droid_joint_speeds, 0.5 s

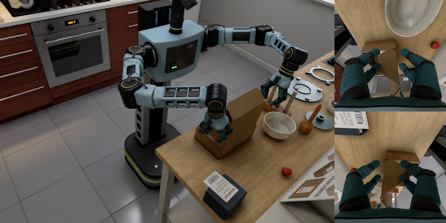R joints 94 40 -78 79 -76 95 33, 541 -161 203, -1 29 -96, -99 -15 -3, 42, tips 19 -29 131, 19 29 131, -19 29 131, -19 -30 131. L joints 104 49 -92 84 -68 89 31, 530 206 202, 1 -29 -96, 100 -9 3, 42, tips 19 29 131, 19 -29 131, -19 -29 131, -19 29 131. Torso joints 603. Base. Camera 922 -755 906, -56 48 -67, 60 80 8

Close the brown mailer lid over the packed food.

[0.01, -0.07, 0.00, -0.06, 0.01, 0.01, 0.02, 0.63, 0.000, 0.000, 0.000, 0.000, 0.000, 0.000, 0.000, 0.000, 0.000, 0.000, 0.000, 0.000, 0.00, -0.08, 0.00, -0.05, 0.02, 0.01, 0.04, 0.62, 0.000, 0.000, 0.000, 0.000, 0.000, 0.000, 0.000, 0.000, 0.000, 0.000, 0.000, 0.000, 0.000, 0.000, 0.000, 0.000]
